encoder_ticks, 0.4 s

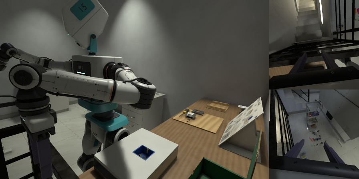R joints 87 71 -67 107 -121 91 60, 553 -457 1118, 56 -32 -77, -50 -87 0, 88. L joints 76 62 -66 97 -95 102 33, 465 364 985, 0 1 -100, 0 -100 -1, 66. Torso joints 390. Base. Camera 544 768 1296, -74 -64 -23, -66 75 4
3033,2851,1288,3264,666,3084,2731,88,2913,2757,1295,3156,964,3212,2423,66,390,0,0,2048

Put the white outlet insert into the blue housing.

3033,2852,1288,3265,666,3083,2732,88,2912,2758,1295,3158,964,3211,2424,66,390,-2,0,2073
